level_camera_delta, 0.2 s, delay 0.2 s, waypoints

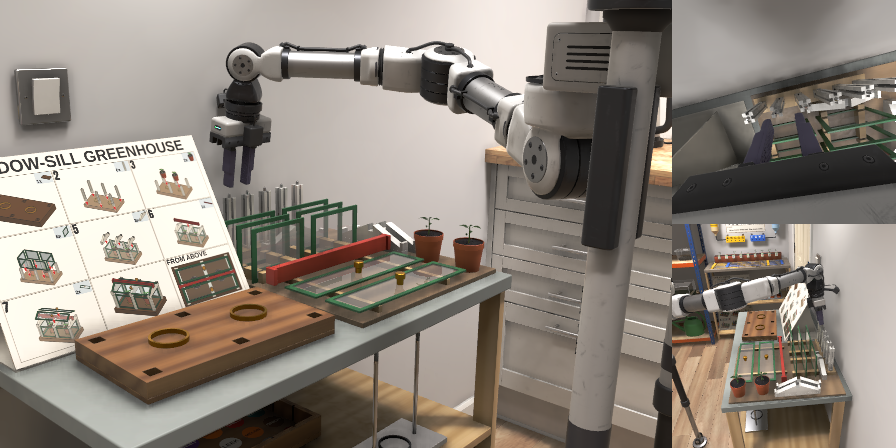R -188 275 1430, -12 99 12, 68 -1 73, 31. Base. Camera 446, 0 25 97, 100 -1 0

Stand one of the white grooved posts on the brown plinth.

R482502502501500501501 B500500500
